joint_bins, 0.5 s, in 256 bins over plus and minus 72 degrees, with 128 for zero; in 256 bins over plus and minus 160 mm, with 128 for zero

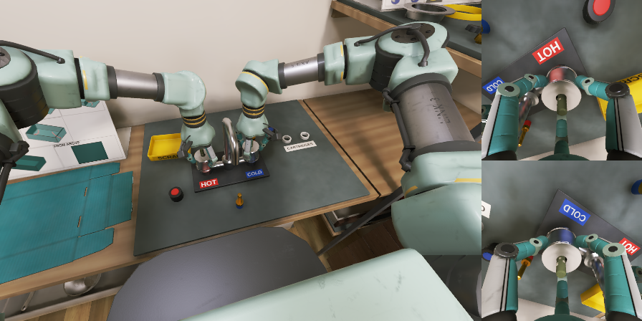R joints 103 31 -115 99 -105 84 129, 509 -160 973, -1 0 -100, -1 100 0, 49, tips 0 -32 146, 28 15 146, -28 18 146. L joints 104 7 -117 86 129 -79 5, 510 -2 974, 0 0 -100, 0 100 0, 49, tips 0 32 146, 28 -17 146, -27 -16 146. Torso joints 413. Base. Head -14 51. Camera 102 -20 1442, 61 -16 -78, -25 -97 0

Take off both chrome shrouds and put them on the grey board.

141 128 131 127 136 140 120 61 128 128 128 128 128 128 128 128 128 140 129 133 128 143 117 128 61 128 128 128 127 129 128 128 128 128 128 128 128 128 128 128
